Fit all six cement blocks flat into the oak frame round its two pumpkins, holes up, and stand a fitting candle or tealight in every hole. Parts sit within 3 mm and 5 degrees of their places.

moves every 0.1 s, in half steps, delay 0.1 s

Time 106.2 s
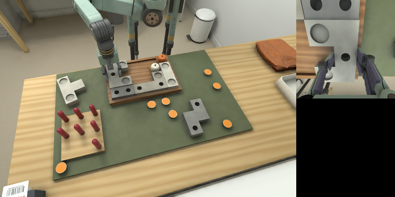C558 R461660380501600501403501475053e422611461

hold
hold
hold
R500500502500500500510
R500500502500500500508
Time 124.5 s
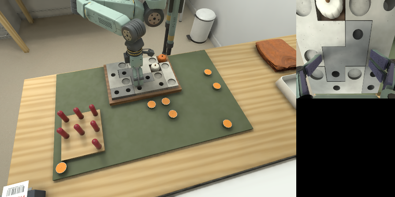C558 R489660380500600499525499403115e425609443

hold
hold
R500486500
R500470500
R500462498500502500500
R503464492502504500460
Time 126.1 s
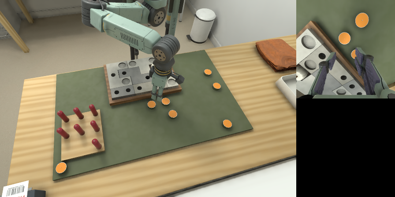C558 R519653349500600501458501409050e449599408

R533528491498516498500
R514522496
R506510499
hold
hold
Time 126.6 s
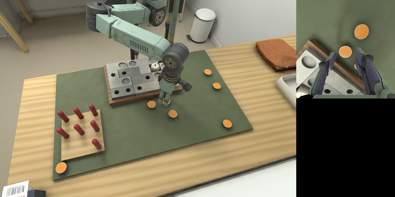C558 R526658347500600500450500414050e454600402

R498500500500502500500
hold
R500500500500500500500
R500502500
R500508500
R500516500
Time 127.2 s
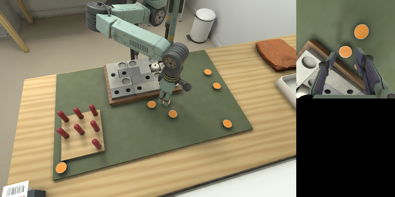C558 R526658347500600500449500414050e454600402

R500524500
R502526502
R502520502
R500514500500500500484
hold
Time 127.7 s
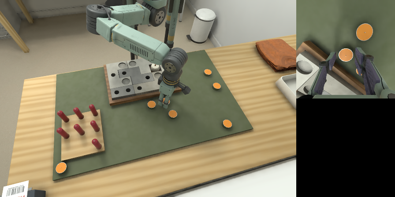C558 R526664347500600500449500414050e453602401

R500504500
R500502500
hold
hold
R500492500500500500496
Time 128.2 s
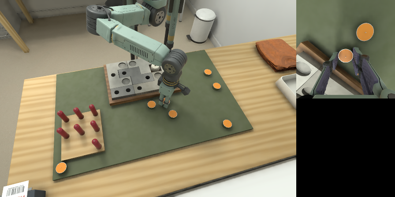C558 R526665347500600500449500414036e453603401

R500480500
R498462502
R497448508
R495444525e490496512
R488448544e478506517
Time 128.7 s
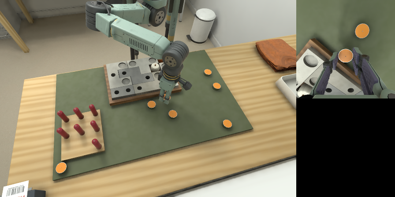C558 R525656348500600500449500414036e453599403

R482464569e465498535
R478482590e457492551
R476498598
R477508596
R481512577
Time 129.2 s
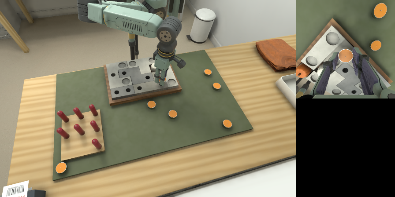C558 R520650370500600499449499414036e443599414

R486516559
R493516533
R498514514
R499508504
R500504500
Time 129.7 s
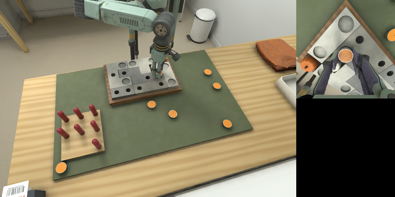C558 R517653381500600500449500414036e437600422

R500502500
hold
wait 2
R500502500498500502500
hold
R500504500
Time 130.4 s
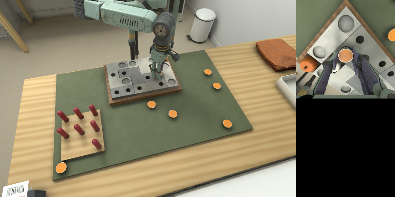C558 R517654381500600500449500414036e437600422

R500506500
R500508500
R500508500
R500508500
R500508500
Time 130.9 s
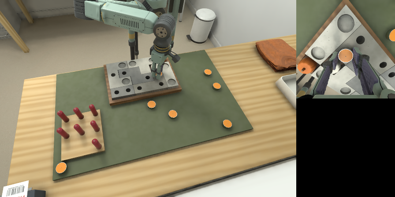C558 R517655381499600499449499414036e437601421

hold
hold
hold
R500500500500500500510
R500500500500500500507
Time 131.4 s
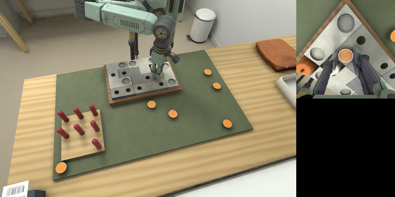C558 R517656381499600499449499414036e437601421

hold
hold
hold
hold
R500488500
R504474497
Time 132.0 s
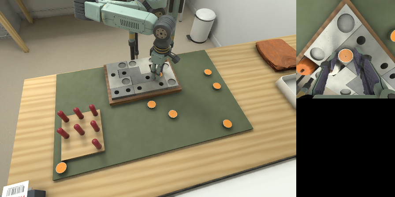C558 R517656381499600500449499414043e437601421

R514466488
R531470475500502500500
R551484458500504500500
R569498442500504500507e560494427
R583506430500506500500e574520407
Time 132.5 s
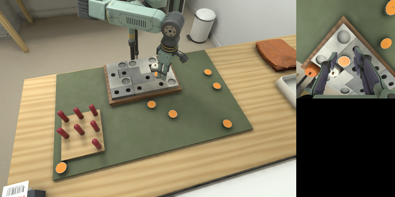C558 R526650374499600500447499415043e443597415

R594512422500506500500e586524405
R600514419500506500500e595514416
R596514422498506498500
R597514418498508498500
R596514420498508498500
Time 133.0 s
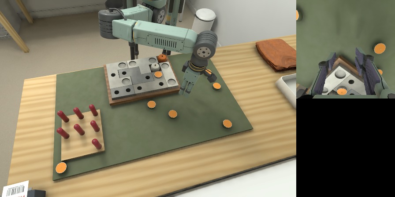C558 R551653353499600501443500418050e468600392

R599514417498506498500
R598514419498506498500
R598514419498506498500
R594514422496506499500
R581512432496506499500
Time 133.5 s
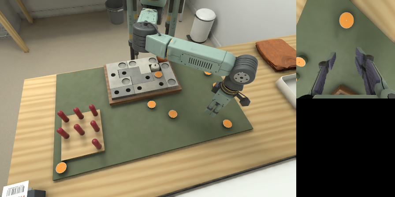C558 R578656331500600502438501422050e500605380

R568510440
R545508459498504498500
R527506476
R512502488
R503500495498500500500
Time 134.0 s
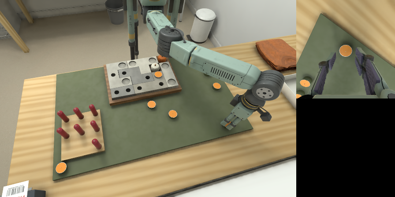C558 R592658320500600501435501424050e525609379

R500500498
hold
R500502500
R500510500
R500518500
R500524500
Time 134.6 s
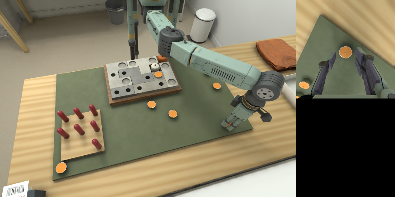C558 R592660319500600500435500424050e525610379

R500524500
R500520500
R500514500500500500484
R500508500
R500504500
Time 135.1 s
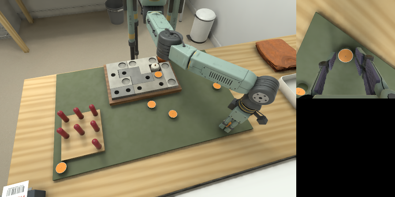C558 R592665319500600500435500424048e524612378

hold
hold
R500500500500500500496
hold
hold
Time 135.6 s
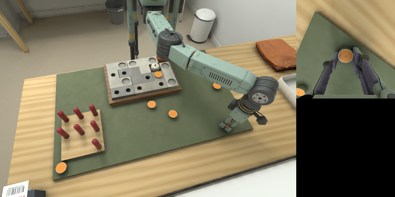C558 R592665319500600500435500424036e524613378

R500494500
R498486500
R493474509500504500500e486478504
R483466521500510500500
R465458537500516500500
R447458554500524500500
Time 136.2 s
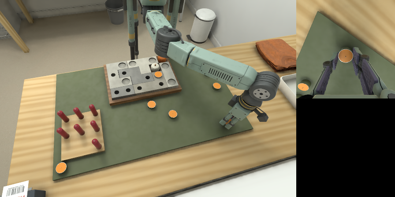C558 R590660321500600500432500426036e521608378

R431456572502534500500
R421456586502540500500
R416458593504542499500e385472528
R414460593504542499500e390482534
R416468589504542501500e399478543
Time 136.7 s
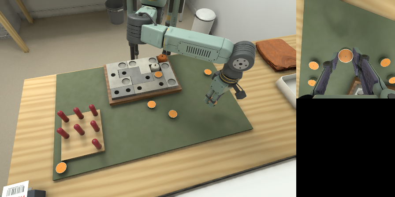C558 R572649341501600499413500451036e491598383

R416476591504542501500e403498540
R416486593502540502500e403506544
R412494593502542502500e403496558
R414498593502544500500
R416500593504542499500
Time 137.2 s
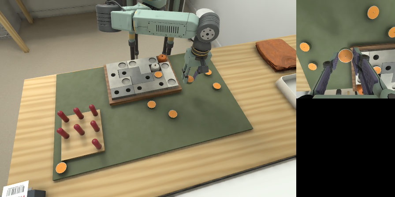C558 R548643366500600499401500488036e464595397

R414500593504542501500
R416498591504542501500
R414498593502542500500
R416500591502542500500
R428506577502536502500e443516599
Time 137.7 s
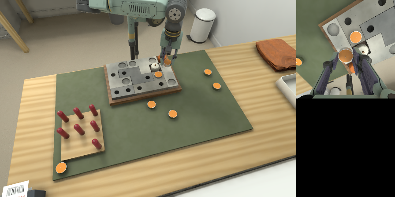C558 R527643389500600499403501524036e440593422

R442512563504530501500
R458522544504520499500
R473530526502512500500
R488536512
R497534505
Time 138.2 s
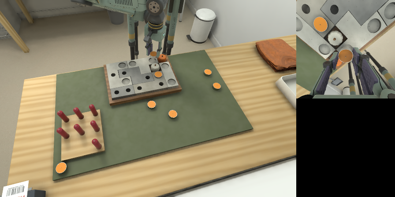C558 R511648406501600500413500550036e429598443

R500524500
R502516500
hold
hold
hold
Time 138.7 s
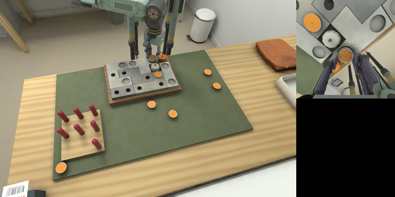C558 R511654407500600500414500550036e428600443

R498500498
R498500498498502498500
R498502500
R500506500
R500508500
R500508500
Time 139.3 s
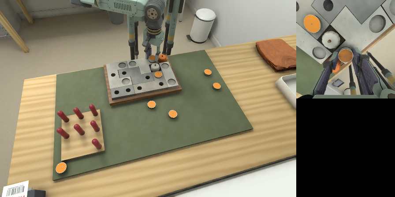C558 R510654407501600499414501551036e428601444

R500508500
R500508500
R500506500
hold
hold
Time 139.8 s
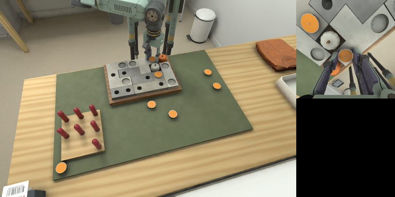C558 R510657407501600499414501551036e427601444

R500500500500500500510
R500500500500500500507
hold
hold
hold
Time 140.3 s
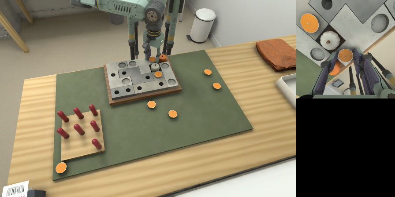C558 R510657407501600499414501551043e427601444

hold
R500492500
R500478500
R500458500
R500442500
R500434500
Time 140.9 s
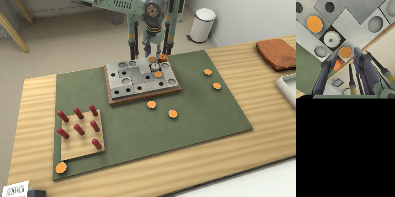C558 R510650407501600499414501551043e428600445

R500436500e508482499
R500452500
R500472500
R500488500
hold
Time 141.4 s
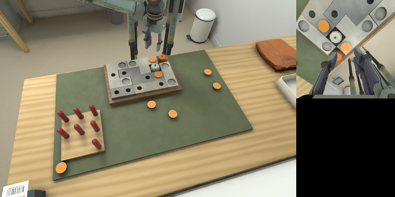C558 R510637407501600499414501551043e430595445

R500500500
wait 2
B500497500
B502493500
B504487500
B506482500
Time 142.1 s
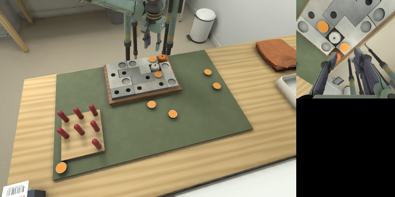C558 R508637406501600499414501551043e429595445

B507477500
B509473500
B510469500
B511465500
B512462500
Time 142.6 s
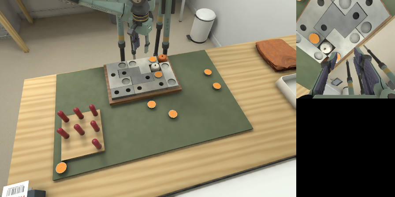C558 R494637402501600499414501551043e415595441

B513460500
R500500500 B513460500
B514458500
B514459500
B514458500
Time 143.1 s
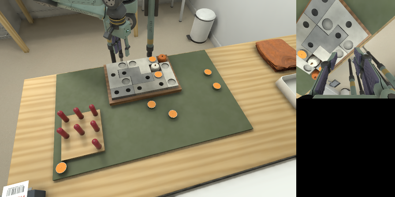C558 R474637397501600499414501551043e393595435

B513460500
B512462500
B511464501
B511466501
B509471500
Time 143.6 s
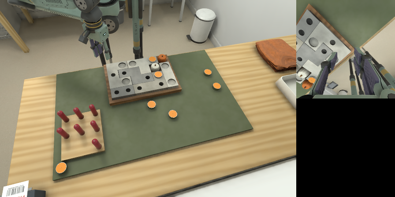C558 R450637390501600499414501551043e371595428

B508475500
B506480500
B505484500
B504490500
B502495500
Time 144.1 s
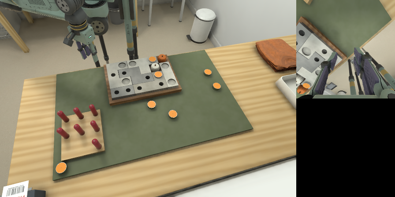C558 R438637386501600499414501551043e358595425

hold
hold
hold
hold
R498500488500500500507
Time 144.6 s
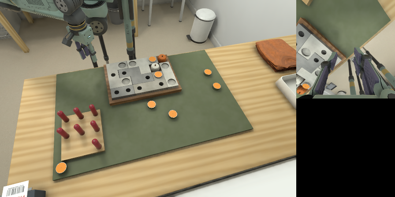C558 R437637386501600499414501551043e357595424

R496500472500498500500
R493500449500496500500
R491500424500494500500
R488500401500494500500
R486500385500492500500
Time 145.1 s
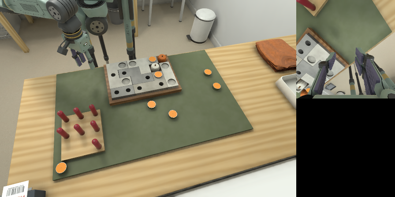C558 R436637375501600500413501549050e358595419

R485500377498492502500
R484500371498492502500e530510429
R484500375498492500500e532514429
R484500375498492500500e535514432
R484500375496492501500
